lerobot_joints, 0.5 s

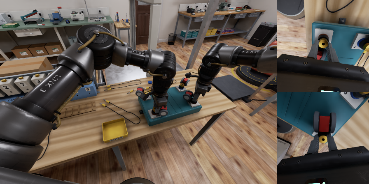R joints 106 20 -127 73 -64 23 -112, 629 -257 112, 0 0 -100, 97 -26 0, 24. L joints 103 -6 -110 84 -70 16 110, 508 -26 112, 0 0 -100, 94 34 0, 25. Torso joints 703. Base. Camera 131 13 602, 70 11 -70, 16 -99 0
{"right_j1.pos": 106.2, "right_j2.pos": 19.8, "right_j3.pos": -126.8, "right_j4.pos": 73.0, "right_j5.pos": -64.2, "right_j6.pos": 23.5, "right_j7.pos": -111.6, "right_grip.pos": 22, "left_j1.pos": 103.5, "left_j2.pos": -6.1, "left_j3.pos": -110.4, "left_j4.pos": 83.6, "left_j5.pos": -69.7, "left_j6.pos": 15.7, "left_j7.pos": 110.1, "left_grip.pos": 23, "t1.pos": 702.8, "forward.pos": 0.0, "left.pos": 0.0, "turn_left.pos": 0.0}

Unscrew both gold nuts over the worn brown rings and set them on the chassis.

{"right_j1.pos": 110.0, "right_j2.pos": 18.7, "right_j3.pos": -135.0, "right_j4.pos": 77.2, "right_j5.pos": -56.0, "right_j6.pos": 26.4, "right_j7.pos": -165.3, "right_grip.pos": 35, "left_j1.pos": 102.4, "left_j2.pos": -5.4, "left_j3.pos": -108.7, "left_j4.pos": 82.4, "left_j5.pos": -72.0, "left_j6.pos": 15.0, "left_j7.pos": 167.1, "left_grip.pos": 32, "t1.pos": 702.9, "forward.pos": -0.1, "left.pos": 0.0, "turn_left.pos": 0.0}
